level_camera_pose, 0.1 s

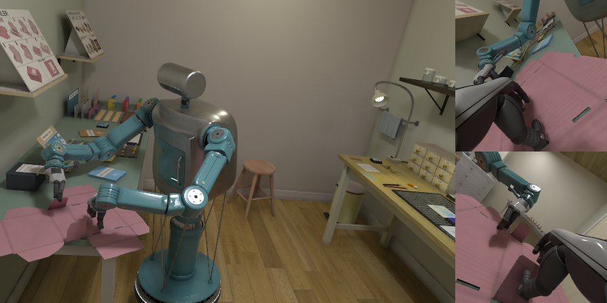R -519 720 1158, 19 90 -40, 39 -44 -81, 26, tips 16 19 106, 16 75 108, 6 43 74. L -371 753 1118, -10 99 11, 63 15 -76, 27, tips 16 -18 107, 16 -75 108, 6 -44 74. Base. Camera 1570, 5 34 94, 99 -16 0
R370680540519590460539456419026t500500500i500500500m500500500 L407688529490599511563515424027t500500500i500500500m500500500 B500500500

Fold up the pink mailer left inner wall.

R366676545519593468548463420026i501499500 L412684524490599512563516424026
